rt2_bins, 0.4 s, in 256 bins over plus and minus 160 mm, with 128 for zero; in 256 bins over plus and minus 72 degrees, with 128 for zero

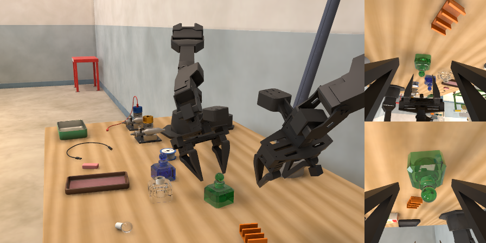R 279 42 70, -9 51 -86, -99 -10 4, 66. L 266 232 131, 2 -56 -83, 100 8 -3, 66. Camera 720 713 413, -46 -85 -26, -88 47 0

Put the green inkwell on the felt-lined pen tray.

0 126 141 108 128 127 128 0 128 129 128 128 128 128 2
